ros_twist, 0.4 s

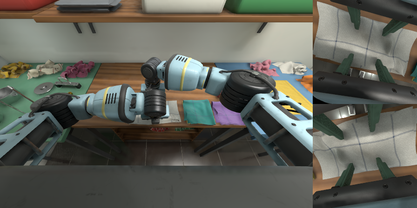R 534 15 803, -12 -1 -99, -6 100 -1, 61. L 448 8 805, 29 2 -96, 7 -100 0, 61. Base. Head 0 54. Camera 198 0 1267, 58 0 -81, 0 -100 0

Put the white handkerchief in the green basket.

right_twist: {linear: {x: -0.003, y: 0.000, z: -0.018}, angular: {x: 0.00, y: 0.00, z: 0.00}}
right_gripper: {position: 0.061}
left_twist: {linear: {x: 0.005, y: 0.000, z: -0.015}, angular: {x: 0.00, y: 0.00, z: 0.00}}
left_gripper: {position: 0.061}
cmd_vel: {linear: {x: 0.000, y: 0.000}, angular: {z: 0.000}}
head: {pan: 0.00, tilt: 0.00}
